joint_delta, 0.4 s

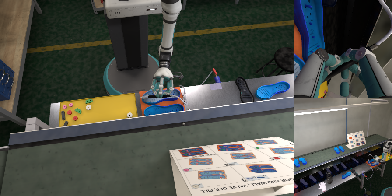R joints -30 58 122 44 -73 44, 605 121 128, 93 -24 -29, 3 -72 69, 16, tips 0 -10 139, 11 -10 141, 9 17 143, -7 17 143, -11 -10 141. Torso joints 764. Base. Camera 1037 -18 1035, -43 6 -90, 15 99 0

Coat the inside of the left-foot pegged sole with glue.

R496513439517535470485t500508494i491526488m498467479r499466479l509522490 B500500500
